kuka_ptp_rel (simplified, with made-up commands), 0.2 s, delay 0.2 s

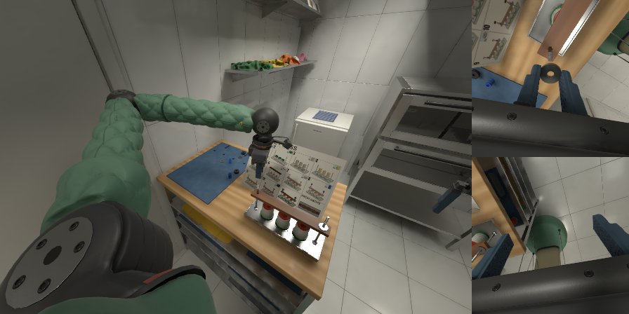R joints 92 53 -81 118 -84 99 -114, 670 -213 1200, 0 0 -100, 0 -100 0, 110. L joints 108 70 -104 135 -84 87 -4, 540 309 1142, 0 0 -100, -92 -38 0, 26. Torso joints 764. Base. Head 42 34. Camera 128 61 1542, 61 55 -57, 67 -74 0

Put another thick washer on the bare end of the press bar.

L: PTP_REL {A1 -1.79, A2 -0.06, A3 -0.62, A4 0.02, A5 -2.05, A6 -1.23, A7 0.18}
L: GRIP(22.4)
